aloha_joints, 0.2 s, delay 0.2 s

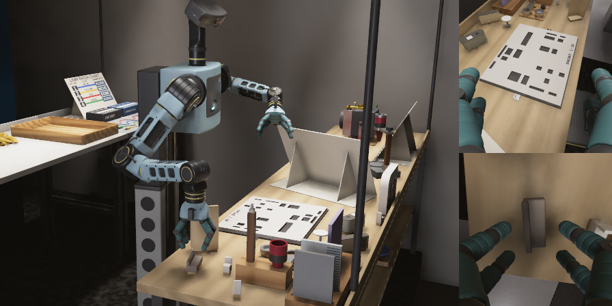R joints -37 23 48 117 -138 100 152, 202 -512 50, 0 0 -100, 100 4 0, 48, tips 19 -32 131, 19 32 131, -19 32 131, -19 -32 131. L joints 105 116 -121 131 -48 61 -173, 306 245 234, 16 -83 -53, -98 -19 0, 112, tips 19 66 131, 19 -66 131, -19 -66 131, -19 66 131. Torso joints 793. Base. Camera 680 -2048 743, -23 94 -25, 97 24 2
[1.828, 2.031, -2.113, 2.280, -0.840, 1.072, -3.015, 1.00, 0.019, 0.066, 0.131, 0.019, -0.066, 0.131, -0.019, -0.066, 0.131, -0.019, 0.066, 0.131, -0.647, 0.396, 0.834, 2.036, -2.412, 1.743, 2.645, 0.43, 0.019, -0.032, 0.131, 0.019, 0.032, 0.131, -0.019, 0.032, 0.131, -0.019, -0.032, 0.131, 0.793, 0.000, 0.000, 0.000]

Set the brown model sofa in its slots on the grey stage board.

[1.828, 2.031, -2.113, 2.280, -0.841, 1.072, -3.015, 1.00, 0.019, 0.066, 0.131, 0.019, -0.066, 0.131, -0.019, -0.066, 0.131, -0.019, 0.066, 0.131, -0.649, 0.392, 0.791, 1.990, -2.441, 1.679, 2.607, 0.43, 0.019, -0.033, 0.131, 0.019, 0.032, 0.131, -0.019, 0.032, 0.131, -0.019, -0.032, 0.131, 0.793, 0.000, 0.000, 0.000]
